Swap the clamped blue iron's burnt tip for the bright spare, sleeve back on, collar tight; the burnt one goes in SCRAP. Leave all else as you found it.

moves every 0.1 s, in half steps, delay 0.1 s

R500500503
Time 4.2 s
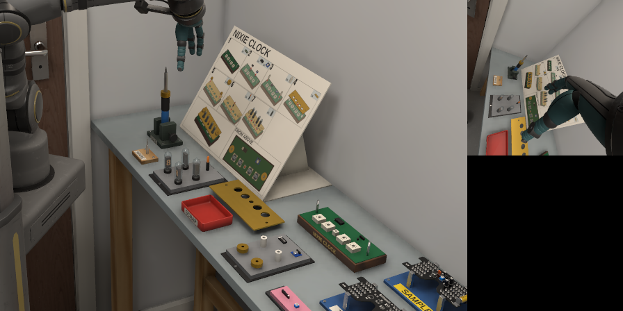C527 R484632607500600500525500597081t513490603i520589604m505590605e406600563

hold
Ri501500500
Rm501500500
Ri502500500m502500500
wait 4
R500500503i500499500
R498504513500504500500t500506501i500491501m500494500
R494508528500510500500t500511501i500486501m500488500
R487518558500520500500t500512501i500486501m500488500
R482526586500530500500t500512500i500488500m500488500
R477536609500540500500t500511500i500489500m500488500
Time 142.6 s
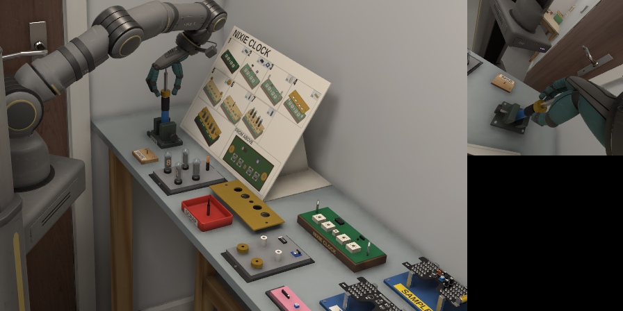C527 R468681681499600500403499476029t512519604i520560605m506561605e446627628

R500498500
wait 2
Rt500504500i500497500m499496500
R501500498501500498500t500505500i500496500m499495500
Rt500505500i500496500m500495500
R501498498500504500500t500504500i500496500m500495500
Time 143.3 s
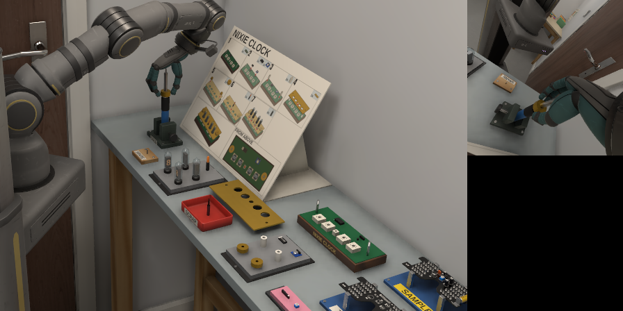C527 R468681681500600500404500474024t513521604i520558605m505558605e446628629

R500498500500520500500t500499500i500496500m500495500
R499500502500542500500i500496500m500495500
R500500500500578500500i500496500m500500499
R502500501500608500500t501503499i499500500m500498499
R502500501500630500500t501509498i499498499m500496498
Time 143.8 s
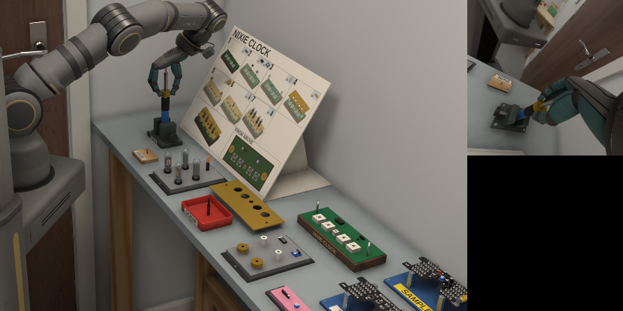C527 R467681681500600500400500493020t512521605i520553605m506554606e446624625

R502498501502640501500t501514496i499496498m500492497
R502498501502644501500t501514497i499494498
R501498498500642500500i499494498
R501498498500642500500
R501498498500640500500
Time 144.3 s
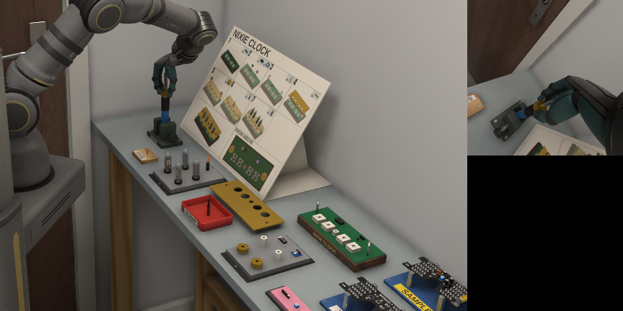C527 R467681681500600500431500572017t512524604i520553605m506553605e437606609

R501500498501636498500
R501500498498632499500
R501500498498616499500
R501500498501598498500
R502500501501582498500t502511497i498493498m499491497
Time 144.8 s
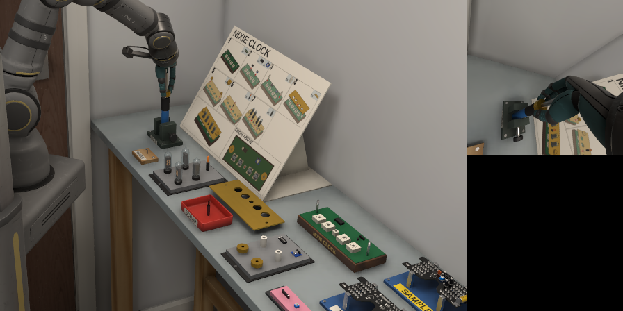C527 R467681681499600499531501595016t512526604i521554605m506554605e417595606

R502500501501574498500e452494525
R500500503500574500500
R500498500500576500500
R502498501498580499500
R502498501500588497500
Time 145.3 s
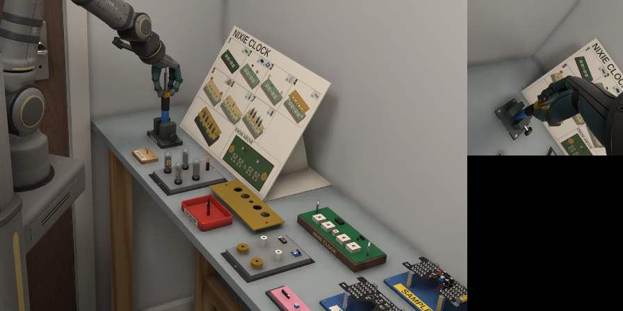C527 R467682681499600500573501568016t513526604i520554605m505554605e407594610

R503498500498606496500e473518564
R503498500498626496500
R503498500497638498500
R502498501498630499500
R500498500498604499500
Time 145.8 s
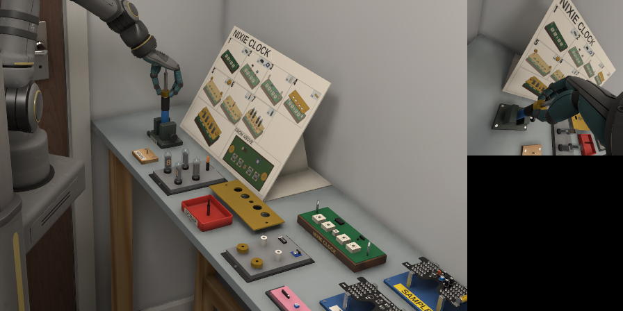C527 R468681681499600500600501491016t514524605i520553605m505553605e402598623

R500498500498572499500t499513496m500494498
R500498500500538500500
R500498500500516500500
hold
hold
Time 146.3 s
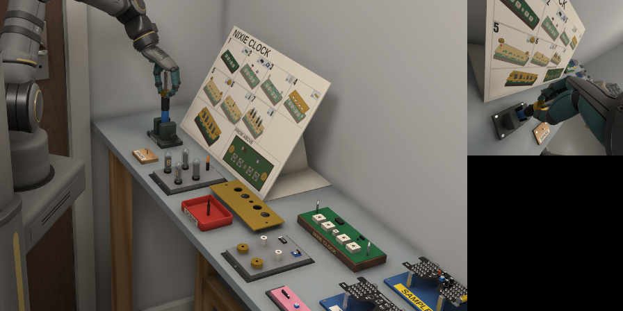C527 R468681681500600500582500443016t512524605i520553605m505553606e402605634

hold
R498500499500492500500t501507498i500497499m500496498
R498498499500482500500t500501500i500499500m500499500
R501498498500460500500t500499500i500501500m500501500
R501498498500438500500t499498500i499502500m500502500
R500500500500410500500t499498500i499502500m500502500
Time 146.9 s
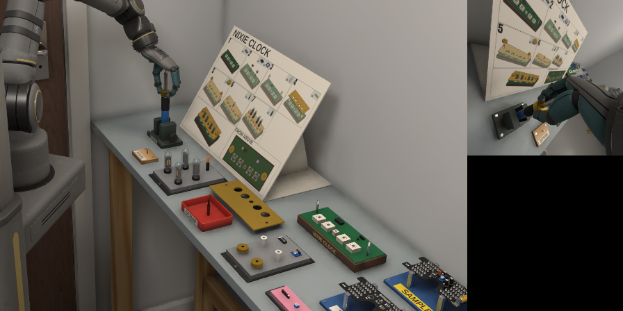C527 R468681681500600500587500450018t513523605i520554605m505554606e402604632

R500500500500386500500t499498500i500503500m500503500
R500500500500372500500t500496500i500505500m500506500
R500500500502368501500m500505499
R500500500502384501500
R500498500503404500500t501500499
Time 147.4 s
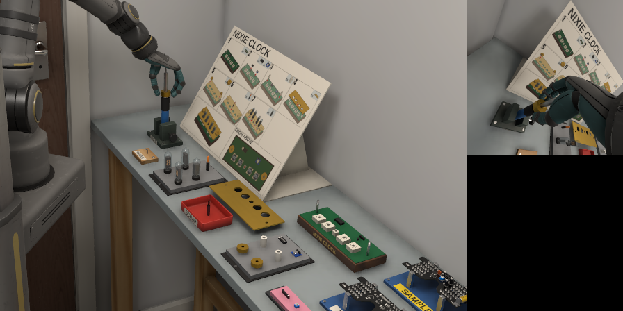C527 R467682681499600499596501526028t512519605i520559605m505560606e403595617

R502498501501420498500t501500500
R503498500501426498500e536498467
R503498500498426499500m500499500
R503498500500424500500
R502498501500420500500
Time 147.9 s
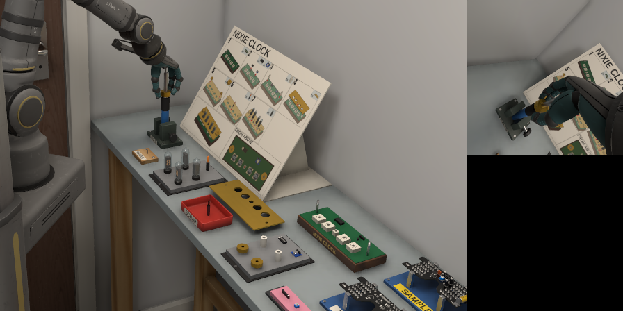C527 R467682680500600499564501577030t513518605i520560605m505561605e409594608

R502498504502408501500e562514486
R502498504502390501500
R503496502504374501500
R502498501503366502500
R503498500502362501500
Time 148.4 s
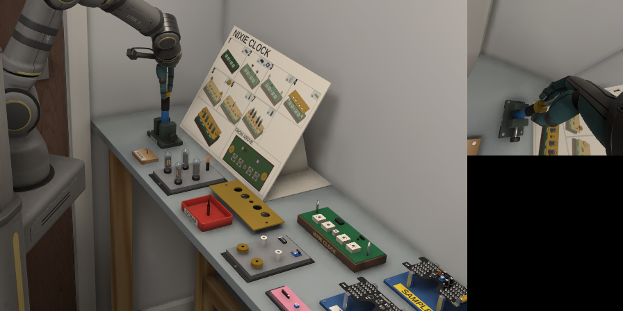C527 R467681681500600499499501600029t513518605i520560605m505560605e423597606

R501500498500364500500
R501502498500364500500
R501502498500364500500
R501502498500364500500
R501500498500366500500
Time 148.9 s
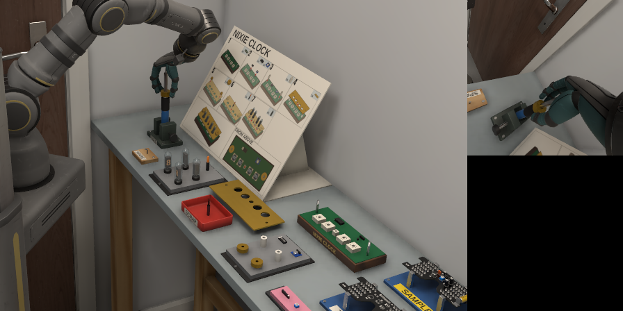C527 R468681681500600500416500554029t513518605i520560605m505560605e441612614

R500500500497382500500
R499498502497406500500
R499498502497440500500
R498498499
hold
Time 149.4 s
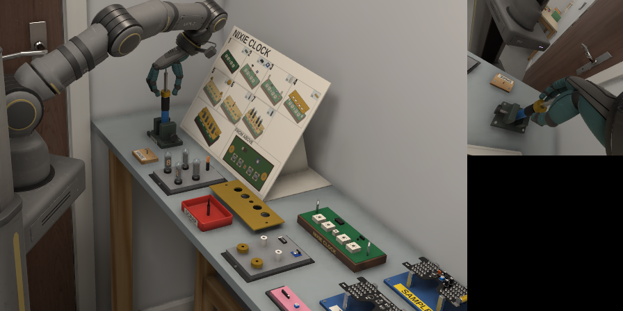C527 R468681681500600500402500478029t513518605i520560605m505560605e446627628

hold
hold
Rt500502500m500499500
Rt500506500i500496500m500495500
hold
Rt500506500i500496500m500495500
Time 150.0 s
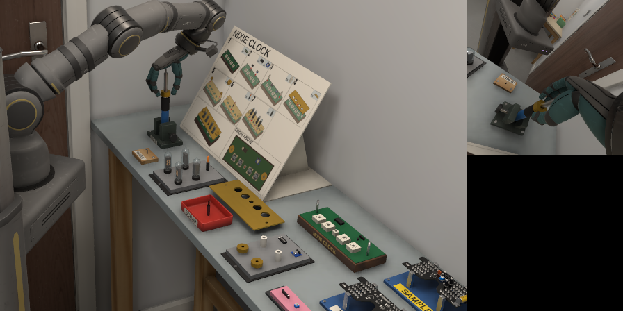C527 R468681681500600500404500474024t513521605i520558605m505557605e445627629

Rt500505500i500496500m500495500
Rt500500499i500496500m501500500
Ri500496500m500501500
Rt500502499i500499500m500499499
Rt500509499i500499500m500496499
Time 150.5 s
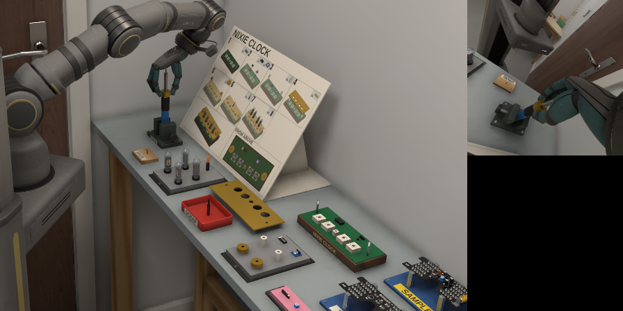C527 R468681681500600500403500474020t513522604i520554606m505556605e445627629

Rt501512498i500497499m500494499
Rt500509498i500498499m500496499
R500500500500514500500t501509498i499497499m500495499
R500500500501534498500t501511497i499496499m499494498
R500500500501568498500
R500500500501600498500
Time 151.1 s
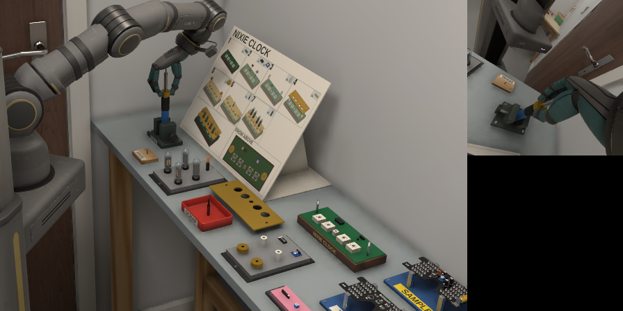C527 R468681681500600500403500477017t513524605i520554605m506555606e446626628

R500500500500626500500t501511497
R500500500502636501500
R500500500502640501500t501513496i499495498m500494497
R502500501502640501500
R502500501500642500500t501514496i499494498
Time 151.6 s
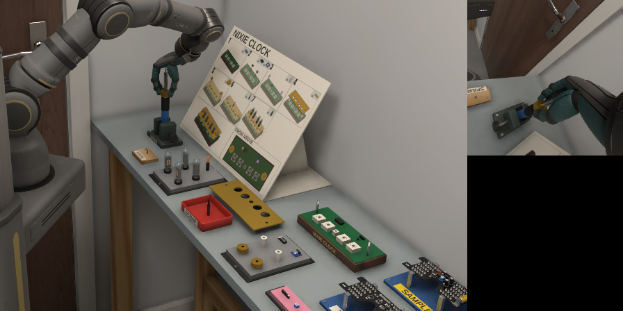C527 R468681681500600500420500560016t513525605i520554605m505554605e441611612

R502500501500642500500
R500500500500638500500
R500500500500634500500
R503500500500620500500
R502500501501602498500
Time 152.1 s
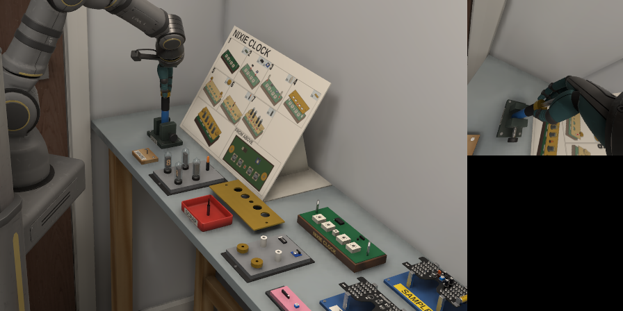C527 R467681681500600499498501600016t513525605i520553605m505554605e421597606

R502500501501586498500
R502500501501578498500
R502500501502576501500e455498527
R502500501502578501500
R502500501500578500500
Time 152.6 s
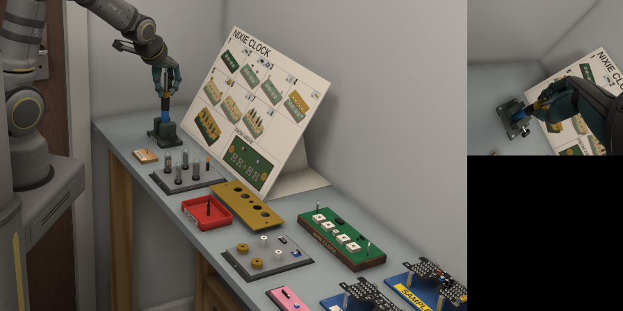C527 R467682681500600499567501574016t513526604i520554605m505554605e409594608

R503500502500584497500
R504500501500602497500
R504498501500622497500
R504498501500636497500
R503498500500636497500
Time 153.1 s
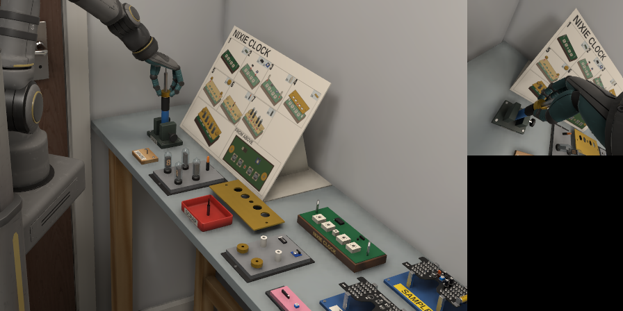C527 R467682681499600500598501518016t513526605i520554605m505554605e403596618

R501500498501614498500
R501500498500584500500
R501500498500548500500
R501500498499524502500
hold
